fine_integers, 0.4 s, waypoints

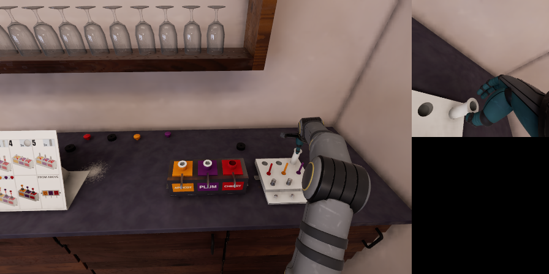R 612 -263 121, 2 -9 -100, 87 -50 6, 42, tips 12 12 104, 17 67 105, 3 67 105. Base. Camera 26 155 662, 78 -3 -63, -4 -100 0
61159,-26315,12060,26424,15254,-471,4234,1244,1206,10443,1737,6683,10486,309,6716,10522,0,0,0

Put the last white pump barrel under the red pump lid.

61155,-26388,10038,26411,15257,-471,4261,1224,1196,10445,1734,6702,10488,313,6769,10521,-2,-2,1
